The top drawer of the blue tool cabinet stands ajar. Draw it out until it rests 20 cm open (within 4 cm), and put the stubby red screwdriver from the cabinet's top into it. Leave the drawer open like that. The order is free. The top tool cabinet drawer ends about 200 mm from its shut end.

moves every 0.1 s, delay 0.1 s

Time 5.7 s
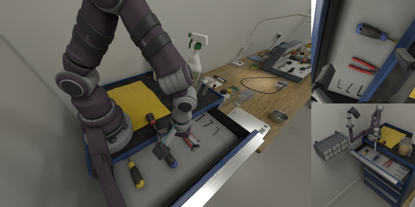C546 R515582285504600496405505531091e488499299

R465490560501462503500
R462495558501462503500
R461497554501463503500
R466499544501469503500
R473500532501476503500
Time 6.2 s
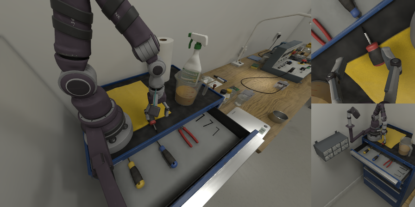C546 R499578312502600499404501472058e472491308

R484500519501486502500
hold
R498500503
hold
hold
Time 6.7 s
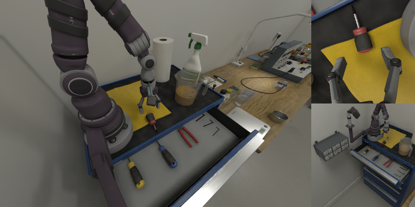C546 R495578316500600500408500461058e471491308

R500508500
R500516500
R500525500
R500528500
R500526500
R500522500500500500464
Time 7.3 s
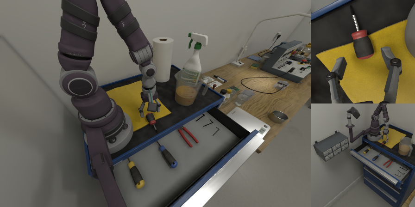C546 R495587316500600500408500461058e480496313

R500514500
R500508500
hold
hold
hold
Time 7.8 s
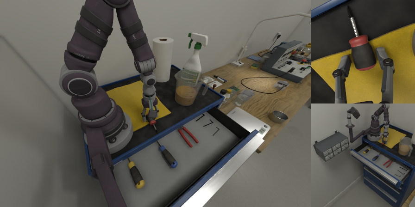C546 R495592316500600500408500461039e483498315

hold
hold
hold
R500491500
R500482500
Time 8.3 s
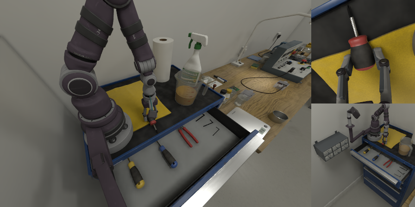C546 R495592316500600500408500461034e483498315

R499475500
R499476500
R500483500
hold
hold
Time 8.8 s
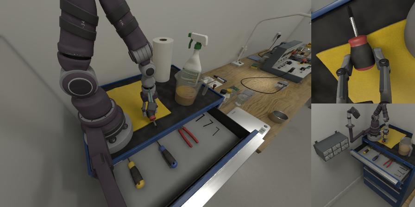C546 R495583316500600500408500461034e475493311

hold
R501500490
R503500478
R505501462
R506501449
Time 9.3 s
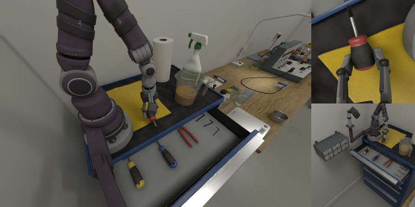C546 R496583313500600500408500461034e475492309

R507501440
R508502437
R508506437
R507513441
R505525451
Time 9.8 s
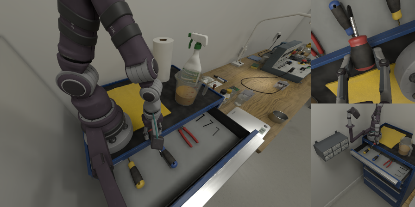C546 R499584287499600501408500461034e483496299

R504538463
R502550478
R501558489
R501561497
R501559500
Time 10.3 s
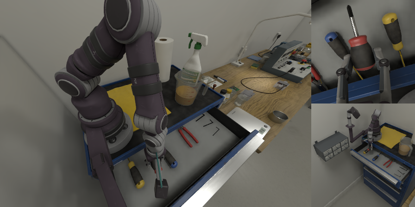C546 R500600274499600501408499461034e495509291

R500548501
R500536501
R500524501
R500517501
R500510501
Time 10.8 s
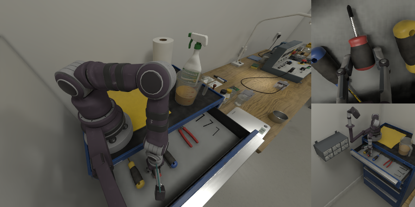C546 R500621274500600500408500461034e502529287

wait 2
R500501500
hold
R500501500500500500517
hold
R500500500
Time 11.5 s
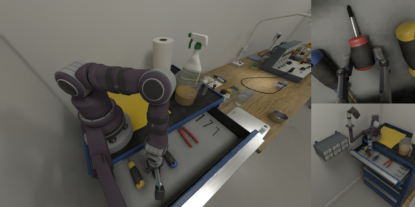C546 R500623274500600500408500461034e502530287

R500498500
R500496500
R500489500
R500480500
R500465500
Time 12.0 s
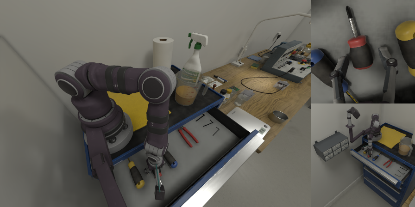C546 R500621274500600500408500461051e502529287

R500453500500500500540
R500444500500500500540
R500441500500500500540
R500441500500500500540
R500443500
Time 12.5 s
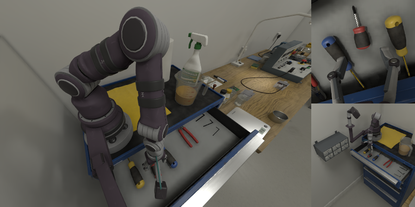C546 R500601274500600499408500461059e496510291

R500453501
R499466501
R499481500501500501500
hold
hold
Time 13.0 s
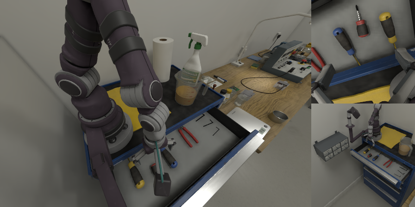C546 R500583274500600500408500461092e483496296

hold
hold
hold
hold
hold
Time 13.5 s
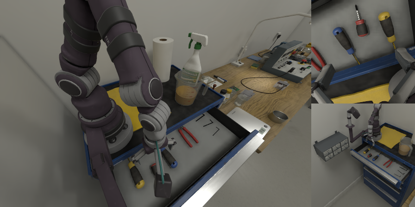C546 R500582274500600500408500461092e483496296

hold
hold
hold
hold
hold
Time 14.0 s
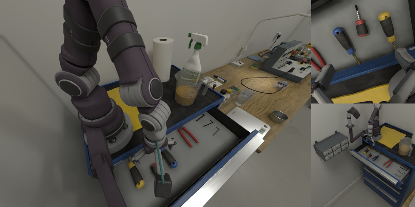C546 R500582274500600500408500461092e483496296

done
